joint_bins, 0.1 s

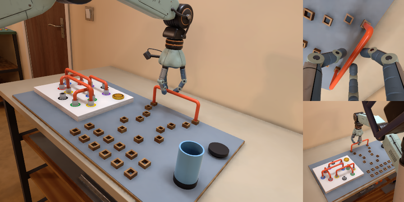R joints 8 51 46 1 74 -9, 650 -99 98, 1 -1 -100, 100 1 1, 32, tips 0 -24 147, 21 12 147, -21 12 147. Torso joints 256. Base. Camera 51 -501 362, 72 57 -40, 65 -75 9

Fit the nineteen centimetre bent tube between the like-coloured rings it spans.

128 128 128 128 128 128 54 128 131 129 128 128 128 128 128 128 128 128 128 128
